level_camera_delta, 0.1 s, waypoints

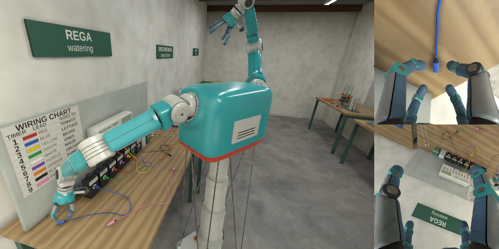R 173 -99 1195, -57 77 29, -60 -15 -78, 126, tips 0 -73 123, 72 0 123, 0 72 123, -72 0 123. L -539 719 647, -20 97 -11, 94 16 -29, 50, tips 0 31 124, 31 0 123, 0 -32 124, -31 0 123. Base. Camera 777, 2 36 93, 100 -5 0

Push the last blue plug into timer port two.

R500500500499500499500 L500501499500500501495t500496500i497500500m500504500r502500501 B500500500
